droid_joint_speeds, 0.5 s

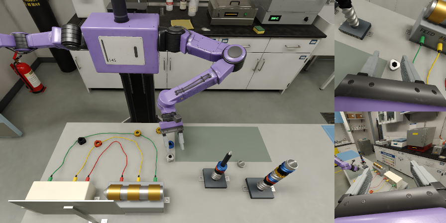R joints 140 106 75 89 -4 -90 147, 435 -501 1259, 65 76 -7, 76 -65 9, 94. L joints 96 63 60 130 -2 86 77, 514 252 886, 73 19 -65, 24 -97 0, 54. Torso joints 729. Base. Camera 877 216 1562, -64 0 -76, -2 100 1

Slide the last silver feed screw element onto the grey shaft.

[0.08, 0.01, -0.06, 0.00, -0.02, -0.01, 0.01, 0.00, -0.07, -0.07, 0.03, -0.01, -0.06, 0.07, 0.02, 0.43, 0.005, 0.000, 0.000, 0.000]
